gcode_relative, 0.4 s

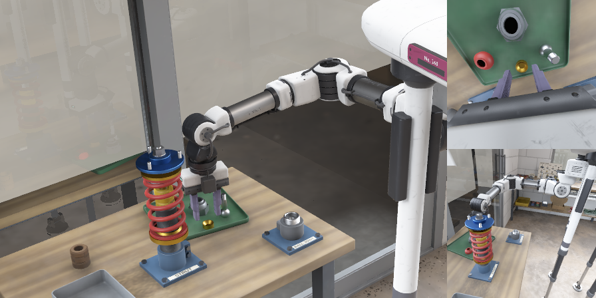R 571 427 47, 0 1 -100, 0 -100 -1, 43. Base. Camera -935 875 991, 85 -28 -44, -35 -93 -7

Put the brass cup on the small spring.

G91 G1 X-0.5 Y-0.9 Z-20.4
